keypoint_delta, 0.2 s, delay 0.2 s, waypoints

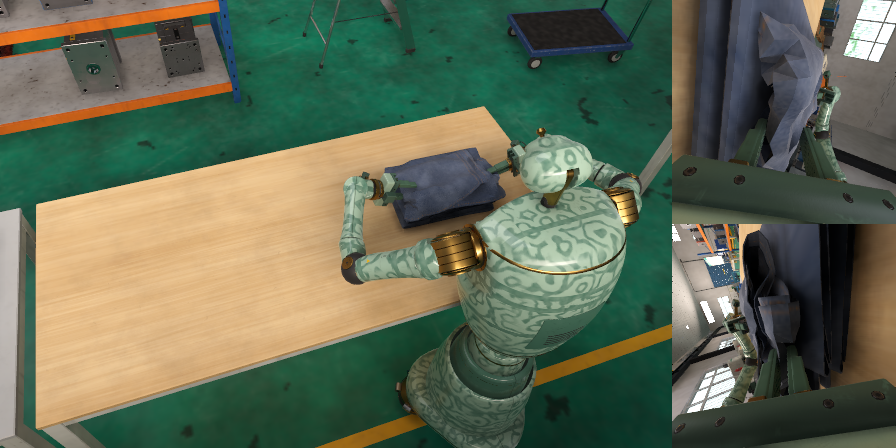R 575 1357 1298, -90 34 -27, 33 94 11, 10. L 276 1343 1196, 89 34 30, 33 -94 10, 43. Base. Camera 1437, 2 79 62, 100 -2 0

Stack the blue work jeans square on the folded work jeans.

R499500500502506499499497498 L497499528502498499496508498 B500500500
